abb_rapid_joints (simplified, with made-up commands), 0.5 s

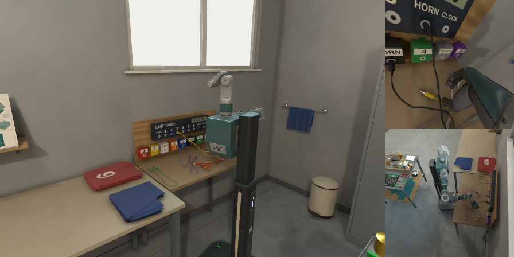R joints 94 93 -111 111 -136 64 -82, 447 -496 916, 14 9 -99, 48 -88 -1, 28, tips 15 25 124, 24 68 125, 6 69 125, -10 40 66, -21 39 60. Torso joints 706. Base. Camera -601 1145 1556, 59 -76 -26, -79 -61 0
MoveAbsJ [94.3,93.2,-111.5,111.5,-135.8,64.5,-81.9], v10, fine, tool0;
g_MoveTo 28.3;
Set_thumb [15.5,25.1,124.2];
Set_index [23.7,68.2,125.1];
Set_middle [6.2,68.5,124.8];
Set_ring [-9.5,40.2,65.7];
Set_little [-21.0,38.8,60.0];
Set_torso [706.4];
Set_base [0.0,0.0,0.0];

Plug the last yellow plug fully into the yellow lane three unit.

MoveAbsJ [93.6,93.3,-111.8,110.9,-136.6,62.6,-82.4], v20, fine, tool0;
g_MoveTo 28.6;
Set_thumb [15.5,25.2,124.2];
Set_index [23.9,68.1,124.8];
Set_ring [-9.7,40.2,64.9];
Set_little [-20.8,38.8,60.1];
